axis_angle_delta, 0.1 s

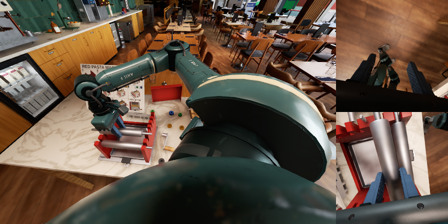R 389 -172 181, -13 -6 -99, -49 87 1, 30. L 262 422 261, 0 -1 -100, 82 -58 0, 61. Base. Head -55 46. Camera 76 -66 568, 40 -57 -72, -82 -57 0

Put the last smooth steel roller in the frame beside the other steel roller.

right position: 0.1 0.1 -0.1; rotation: 0.15 -0.99 0.00 1.1; gripper: 0.0
left position: 0.0 0.0 0.0
base: 0.0 0.0 0.0
head: 0.1 0.0
